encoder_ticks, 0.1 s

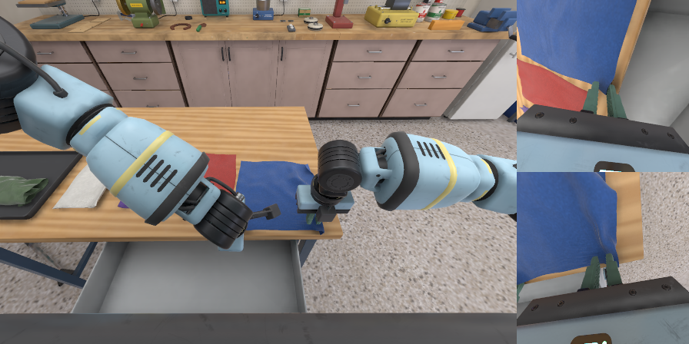R joints 99 39 -90 118 75 -87 80, 417 -143 893, 4 -1 -100, -1 -100 1, 13. L joints 132 9 -130 124 60 -60 34, 406 53 883, 41 0 -91, -91 1 -41, 16. Torso joints 446. Base. Head 0 49. Camera 169 0 1357, 66 0 -75, 0 -100 0
3179,2488,1019,3389,2901,1054,2958,13,3548,2150,567,3463,2734,1367,2439,16,446,0,0,2048,2047,2602

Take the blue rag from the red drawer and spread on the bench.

3187,2487,1030,3375,2936,1041,2943,34,3554,2167,582,3454,2832,1403,2365,24,446,0,0,2048,2048,2601
